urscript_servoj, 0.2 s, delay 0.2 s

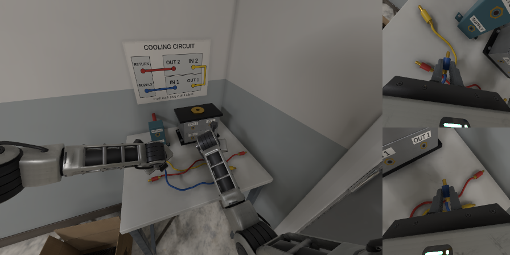R joints 22 -5 -5 90 148 84 18, 546 -258 68, 46 -44 -77, -37 -89 28, 16. L joints 80 12 -109 84 -134 65 119, 538 9 69, 55 0 -84, 40 -88 26, 16. Torso joints 473. Base. Head -15 36. Camera 124 -22 542, 78 -21 -59, -26 -97 0
servoj([0.3754, -0.0897, -0.0880, 1.5776, 2.5847, 1.4730, 0.3179]) # right
rq_move(217) # right
servoj([1.4009, 0.2018, -1.8947, 1.4723, -2.3356, 1.1330, 2.0749]) # left
rq_move(217) # left
set_torso([0.473])
set_base([0.000, 0.000, 0.0000])
set_head([-0.2606, 0.6281])

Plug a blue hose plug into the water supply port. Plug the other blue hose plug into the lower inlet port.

servoj([0.5668, -0.1351, -0.1147, 1.2242, 2.6194, 1.3035, 0.1516]) # right
rq_move(255) # right
servoj([1.3748, 0.1538, -1.9100, 1.1356, -2.1717, 0.7808, 1.6216]) # left
rq_move(255) # left
set_base([0.000, 0.000, -0.0002])
set_head([-0.2625, 0.6276])
